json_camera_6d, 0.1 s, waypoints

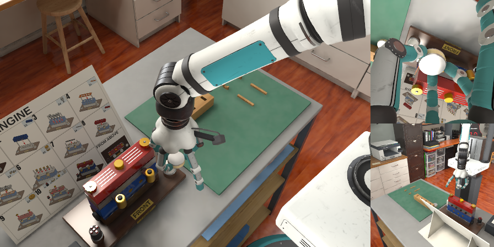R -22 84 886, -1 62 78, -95 24 -20, 36, tips 0 -26 146, 89 -29 145, 16 22 146, -15 21 147, -89 -29 145. Base. Camera 951, 1 -63 -78
{"arm": {"position": [-0.022, 0.084, 0.886], "rotation": [0.316, 0.746, -0.586, -0.949, 0.243, -0.203], "gripper": 0.036, "thumb": [0.000, -0.026, 0.146], "index": [0.089, -0.029, 0.145], "middle": [0.016, 0.022, 0.146], "ring": [-0.015, 0.021, 0.147], "little": [-0.089, -0.029, 0.145]}, "base": [0.000, 0.000, 0.000]}

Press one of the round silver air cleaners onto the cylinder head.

{"arm": {"position": [-0.119, 0.117, 0.839], "rotation": [0.789, 0.486, -0.376, -0.614, 0.611, -0.500], "gripper": 0.022, "thumb": [0.000, -0.015, 0.141], "index": [0.089, -0.029, 0.145], "middle": [0.010, 0.013, 0.142], "ring": [-0.009, 0.013, 0.142], "little": [-0.089, -0.029, 0.145]}, "base": [0.000, 0.000, 0.000]}
